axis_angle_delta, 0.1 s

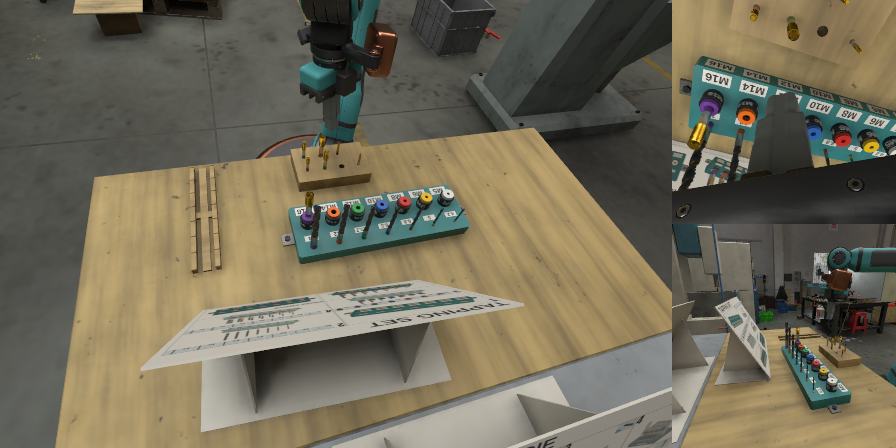R 293 -161 190, 12 4 -99, -34 94 0, 0. Camera 751 -438 627, -46 33 -83, 45 89 11

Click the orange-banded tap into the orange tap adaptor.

position: 0.3 0.3 -2.0; rotation: -0.35 0.94 0.00 17.1; gripper: 3.7
